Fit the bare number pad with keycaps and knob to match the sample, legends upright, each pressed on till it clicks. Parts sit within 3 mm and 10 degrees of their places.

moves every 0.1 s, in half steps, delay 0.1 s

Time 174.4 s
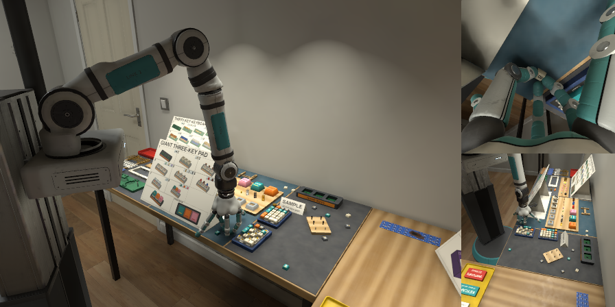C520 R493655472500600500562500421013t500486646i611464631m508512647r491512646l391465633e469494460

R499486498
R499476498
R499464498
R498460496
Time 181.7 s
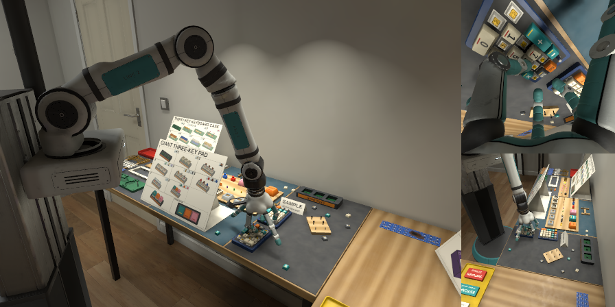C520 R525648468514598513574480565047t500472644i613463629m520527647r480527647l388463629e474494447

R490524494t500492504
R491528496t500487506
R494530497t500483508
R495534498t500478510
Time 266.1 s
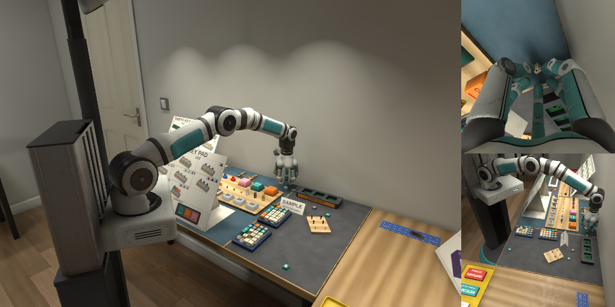C520 R565649563504600505586499449028t500478646i521493647m513518647r488518646l480494647e489555495

R500522496
R500524496
R498520496
R496512497
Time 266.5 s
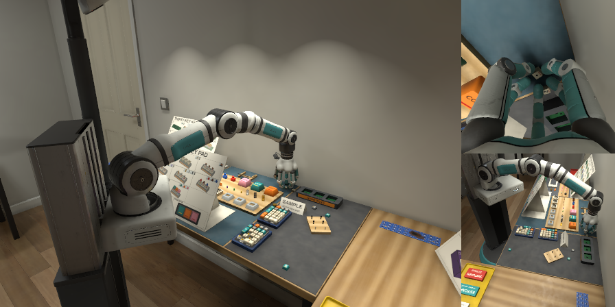C520 R565654562503600505587499450028t500478646i521493647m513518647r488518646l480494647e490558496

hold
R499500498
hold
hold
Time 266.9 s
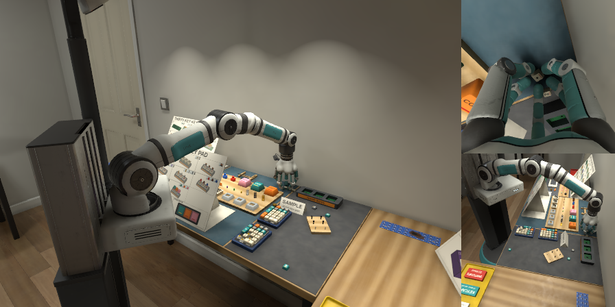C520 R565655563503600505587499450028t500478646i521493647m513518647r488518646l480494646e490559496

Ri499500500m499499500
Rt500504500i496501500m497496500r502497500l503501500
Rt500507501i495502500r504494501l504501501
Rt500505500i495502499m497496499r502496500l504501500
Rt500505500i494502500m496495500r503496500l504501500
Rt500504500i495501500m497496500r503496500l505502500
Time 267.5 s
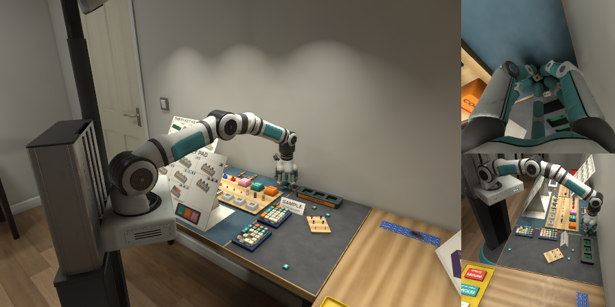C520 R565655562503600505587499450018t500483647i516495647m510514647r490514647l483495647e490559496

Rt500502499i499500499m499499499r501498499l501500499
Rl501500499
Rt500501499i500500499
hold
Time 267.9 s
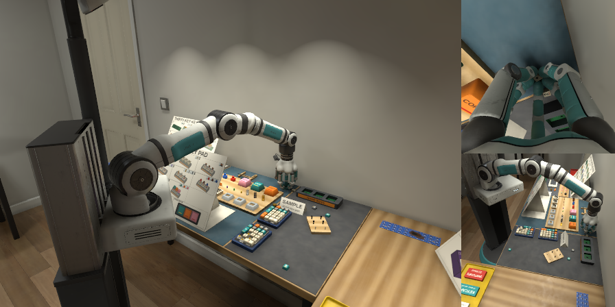C520 R565655563503600505587499450014t500485646i514495646m509512646r491512646l486495646e490559496

hold
hold
R498496496
hold
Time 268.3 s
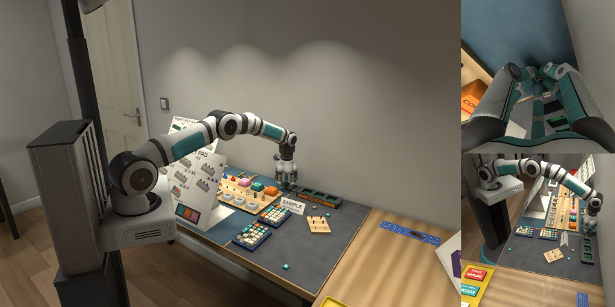C520 R565655563503600505587500450014t500485646i514496646m509513646r491512646l486495646e490558496

R498494496
R499492498r501499500
R499484498
R499476498
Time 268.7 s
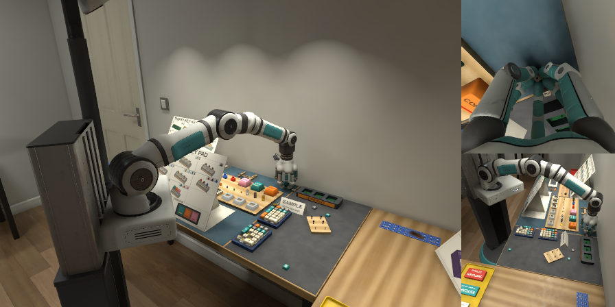C520 R565654562503600505587499450014t500485647i514496646m509513646r491512646l486495646e490558496

R498462496
R498458496
R498470496
hold
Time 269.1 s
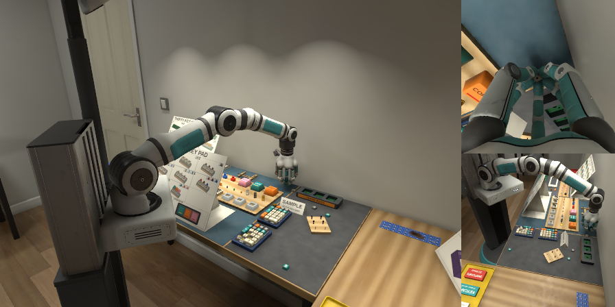C520 R565647562503600505587499450014t500485647i514496646m509513646r491512646l486495646e489554495

hold
hold
R495480496500496500500
R492466489500490500500
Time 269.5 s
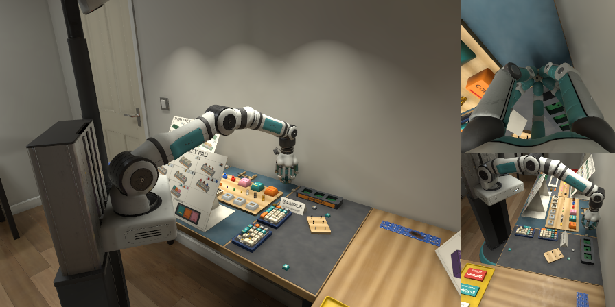C520 R565645562503600505587499451014t500485647i514496646m509513646r491512647l486495646e489553495

R483464473500478500500
R476474454496462502500
R464482431495442503500
R451490411494424501500r500499499
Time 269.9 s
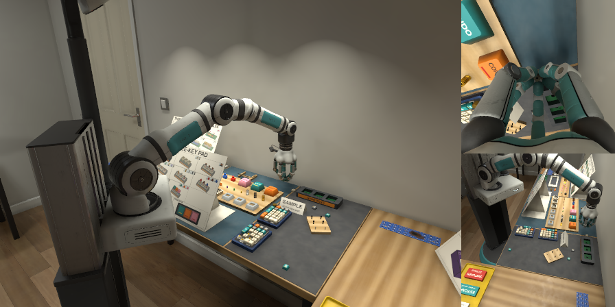C520 R560640553501600503598500478014t500485647i514496646m509513646r491512646l486495646e486540490

R442492397496412500500
R438496390496404500500
R439498388496402500500r500499500
R441498391496404502500
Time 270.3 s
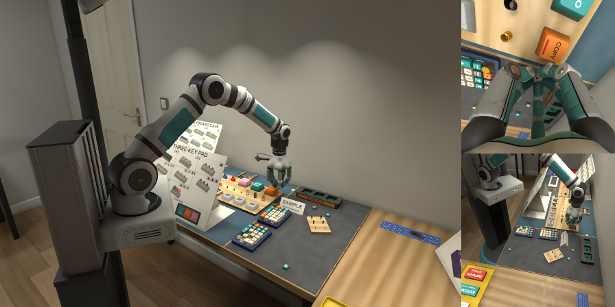C520 R547639530501600501589499546014t500485647i514496646m509513646r491512646l486495646e478521478

R442500393498408501500
R441500396498410501500
R442498397498410501500
R444498398498408501500
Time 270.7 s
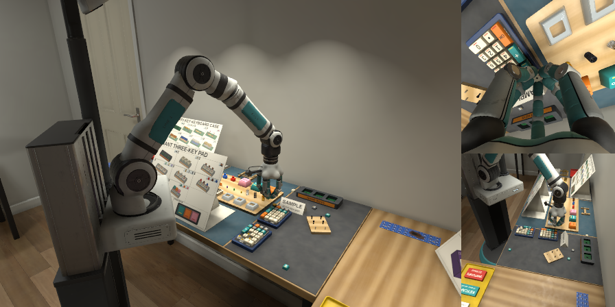C520 R535639507500600501540499592014t500485647i514496646m509513646r491512647l486495646e470509467

R444498398500410500500
R444498401500412500500
R444498401498412501500
R445500400496412502500
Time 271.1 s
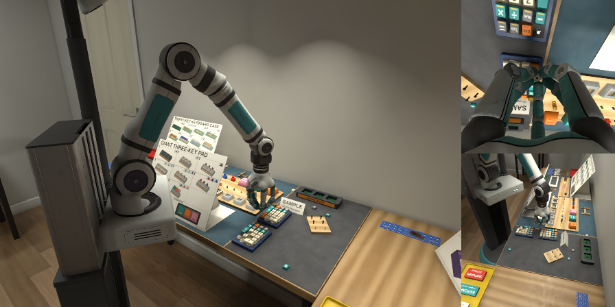C520 R523639485500600501474499596014t500485647i514496646m509513646r491512647l486495646e461501456

R444500398495410503500
R445500400495412503500
R449504407496418505500
R458510425496432505500
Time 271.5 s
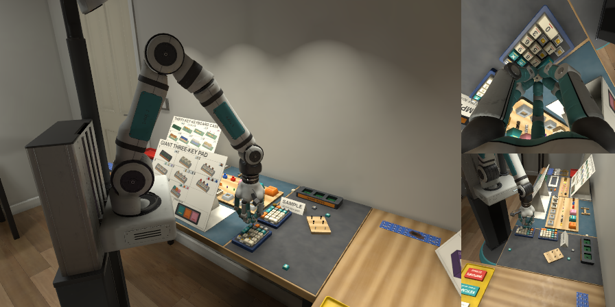C520 R512640464498600498421500561014t500485647i514496646m509513646r491512647l486495646e453497448

R469516446496450505500
R483520468497472504500
R492522484498486501500
R497514495
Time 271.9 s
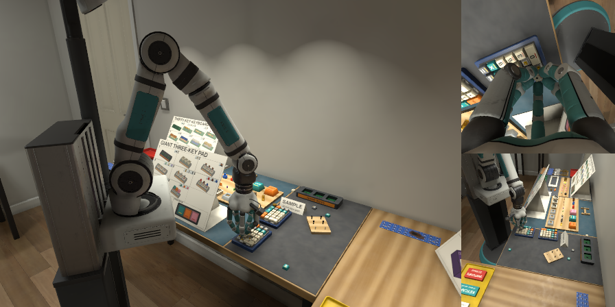C520 R507644456497600495408499539014t500485647i514496646m509513646r491512647l486495646e454497446

hold
R499500498
Rr501499499
hold
hold
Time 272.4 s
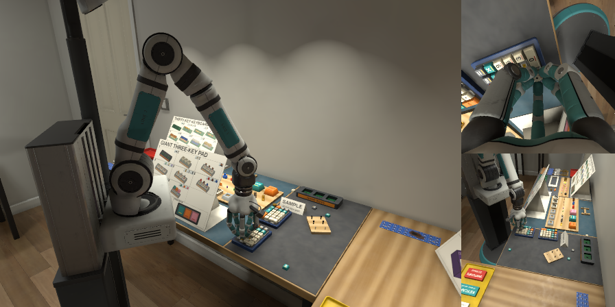C520 R507645456497600495408499539014t500485647i514496646m509513646r491512646l486495646e455497447

hold
R500500500
hold
hold
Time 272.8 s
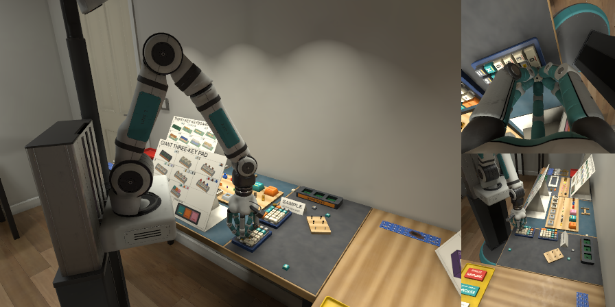C520 R507645456497600495408499539014t500485647i514496646m509513646r491512646l486495646e455497447

hold
R498500496501526502500
R495502496501550502500
R496506497500538500500
R499508498
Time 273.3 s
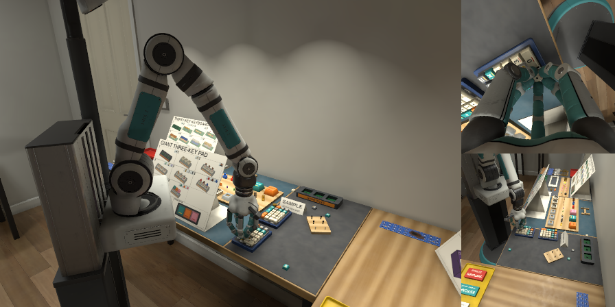C520 R507646456496600496418499558014t500485647i514496646m509513646r491512646l486495646e456498447

R499510498
R499512498
hold
hold
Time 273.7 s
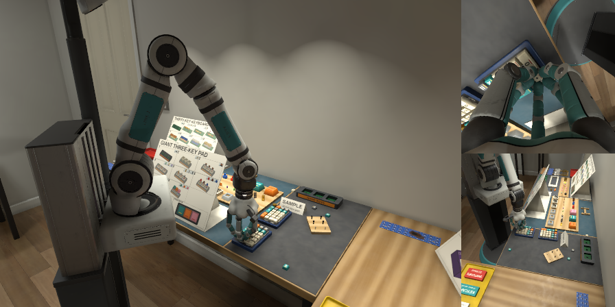C520 R507648456496600496420499560014t500485647i514496646m509513646r491512646l486495646e458499447

Rr500499500
hold
hold
Rr500499500
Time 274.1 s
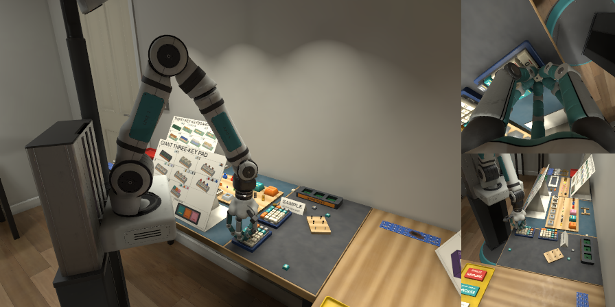C520 R507648456496600496420499560014t500485647i514496646m509513646r491512646l486495646e458499447

Rt500499500i501500500r500500499
Rm501501500r500501500l499500500
Rt500498500i502499500r499501500l498499500
Rt500498500m501502500r499502500
